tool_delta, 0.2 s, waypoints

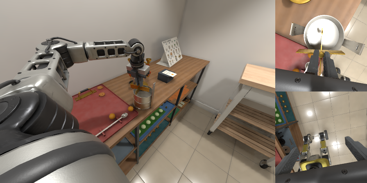R 348 59 32, 0 100 0, 71 0 -71, 110. L 11 321 484, 10 99 14, 85 -1 -53, 12. Base. Head 45 38. Camera 1312, 0 62 79, 100 0 0

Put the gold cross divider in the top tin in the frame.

R500500500 L528502521497501523488 B500500500 E500500
